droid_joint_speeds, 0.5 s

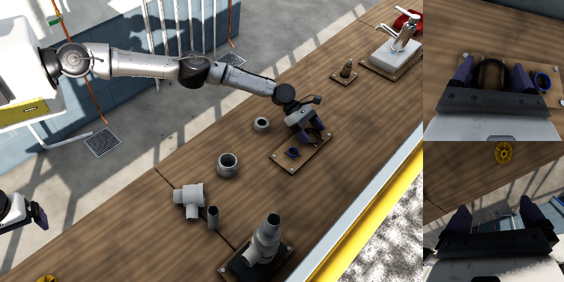R joints 105 14 -89 87 -76 95 -106, 518 7 233, 0 0 -100, 0 -100 0, 94. L joints 40 73 -41 28 140 -34 112, 469 896 38, 84 28 -47, 31 -95 0, 71. Torso joints 296. Base. Camera 934 282 901, -55 26 -80, 43 90 0

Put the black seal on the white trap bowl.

[0.00, 0.00, 0.00, 0.00, 0.00, 0.00, 0.00, 0.00, -0.01, 0.04, -0.01, 0.06, -0.01, 0.00, 0.04, 0.35, 0.000, 0.000, 0.000, 0.000]
